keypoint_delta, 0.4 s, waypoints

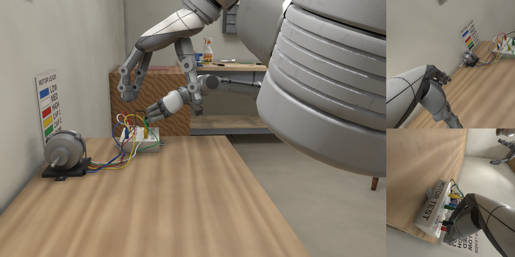R -159 286 1022, -87 49 10, -14 -4 -99, 0, tips 18 40 122, 19 63 124, 7 47 71, -11 45 63. L -49 101 534, 0 100 0, 98 0 -20, 104, tips 9 10 133, 25 -112 135, 6 -113 135, -11 -113 131. Camera 1157, 1 29 96, 100 -2 0

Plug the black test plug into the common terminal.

R499506501501501504499500495t502530485i506471481m500501498r500501498 L500500500
